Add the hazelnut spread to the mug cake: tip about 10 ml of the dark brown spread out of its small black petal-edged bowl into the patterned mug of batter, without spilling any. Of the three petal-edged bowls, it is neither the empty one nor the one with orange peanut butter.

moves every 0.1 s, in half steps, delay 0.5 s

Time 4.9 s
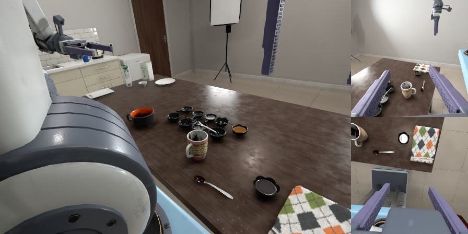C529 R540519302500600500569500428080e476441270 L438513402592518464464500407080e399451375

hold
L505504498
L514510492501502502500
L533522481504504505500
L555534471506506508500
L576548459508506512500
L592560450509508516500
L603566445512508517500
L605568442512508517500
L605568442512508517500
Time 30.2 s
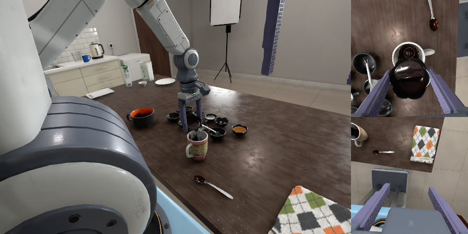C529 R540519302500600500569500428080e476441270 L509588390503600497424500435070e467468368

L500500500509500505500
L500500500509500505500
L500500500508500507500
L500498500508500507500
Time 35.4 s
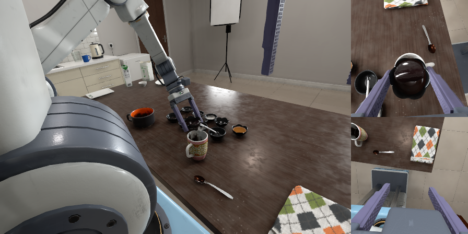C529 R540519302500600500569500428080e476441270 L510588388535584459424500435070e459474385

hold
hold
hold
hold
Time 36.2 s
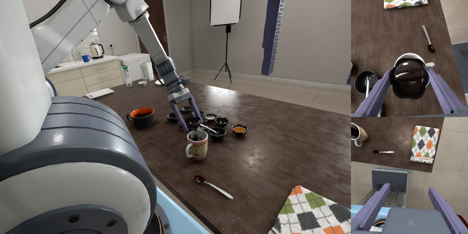C529 R540519302500600500569500428080e476441270 L510588388535584459424500435070e459474385

hold
hold
hold
hold
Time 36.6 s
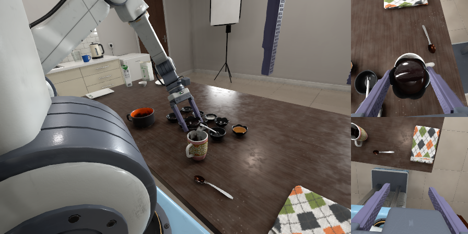C529 R540519302500600500569500428080e476441270 L510588388535584459424500435070e459474385

hold
hold
hold
hold
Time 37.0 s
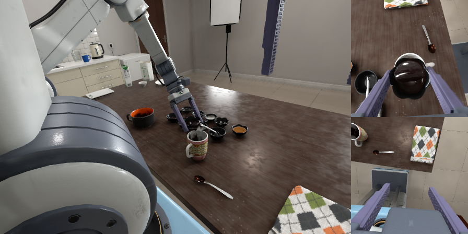C529 R540519302500600500569500428080e476441270 L510588388535584459424500435070e459474385

hold
hold
hold
hold
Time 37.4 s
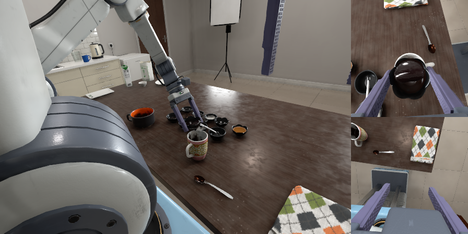C529 R540519302500600500569500428080e476441270 L510588388535584459424500435070e459474385

hold
hold
hold
hold
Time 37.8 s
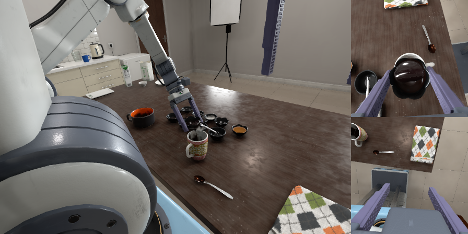C529 R540519302500600500569500428080e476441270 L510588388535584459424500435070e459474385

hold
hold
hold
hold
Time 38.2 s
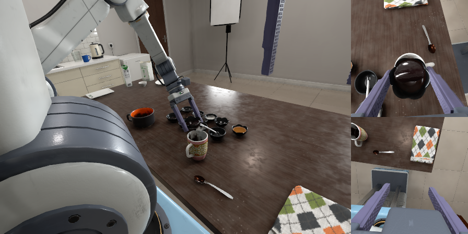C529 R540519302500600500569500428080e476441270 L510588388535584459424500435070e459474385

hold
hold
hold
hold
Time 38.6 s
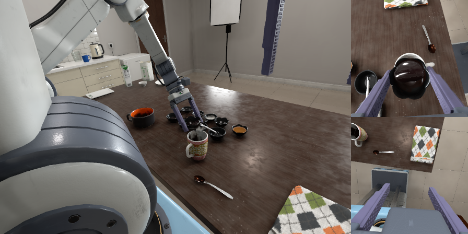C529 R540519302500600500569500428080e476441270 L510588388535584459424500435070e459474385

hold
hold
hold
hold
